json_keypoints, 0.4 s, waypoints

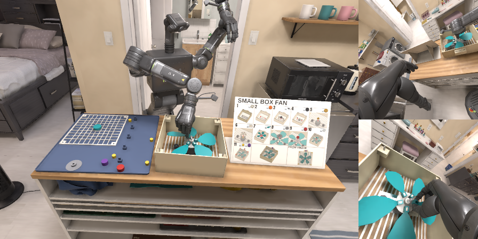R 603 -134 100, 0 0 -100, 72 -69 0, 1, tips 16 34 124, 17 56 126, 6 45 63, -10 43 56, -22 42 51. L 261 238 442, 0 0 -100, -100 0 0, 96, tips 15 12 123, 21 -106 124, 4 -106 125, -13 -107 122, -28 -104 102. Base. Camera 1227 -461 640, -76 35 -55, 39 92 3
{"right": {"points": [603.2, -134.4, 220.0, 595.1, -127.0, 100.0, 610.4, -141.8, 100.0], "thumb": [16.3, 34.0, 124.1], "index": [17.4, 56.0, 125.5], "middle": [6.4, 44.6, 63.2], "ring": [-10.3, 42.7, 56.1], "little": [-21.9, 42.1, 50.8]}, "left": {"points": [261.0, 238.0, 561.6, 202.9, 238.2, 441.6, 318.9, 238.0, 441.6], "thumb": [15.0, 12.0, 123.1], "index": [21.1, -105.7, 124.2], "middle": [4.0, -106.2, 125.3], "ring": [-12.6, -106.9, 121.5], "little": [-28.1, -104.4, 102.2]}, "base": [0.0, 0.0, 0.000]}

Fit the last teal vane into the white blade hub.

{"right": {"points": [600.7, -134.7, 218.0, 592.9, -128.6, 98.0, 607.5, -142.3, 98.0], "thumb": [19.0, 50.3, 118.9], "index": [19.0, 39.8, 118.7], "middle": [6.4, 44.7, 63.1], "ring": [-10.6, 42.2, 56.0], "little": [-21.2, 41.2, 51.3]}, "left": {"points": [260.3, 238.3, 561.8, 202.2, 238.2, 441.8, 318.2, 238.1, 441.8]}, "base": [-0.1, 0.0, 0.000]}
